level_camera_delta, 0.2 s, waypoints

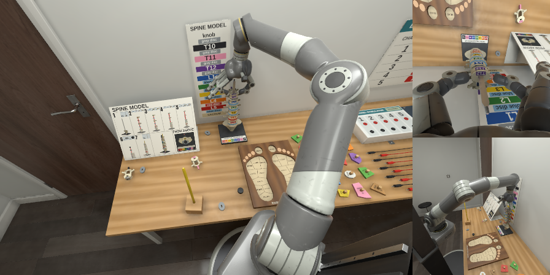R 83 562 717, -12 99 0, -99 -12 -9, 47, tips 0 -36 158, 30 117 163, 0 35 160, -30 116 164. Base. Camera 858, -6 77 63, 100 8 0

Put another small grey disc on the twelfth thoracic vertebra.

R489487483500504499501t500500500i500507494m500500500r500507494 B500500500
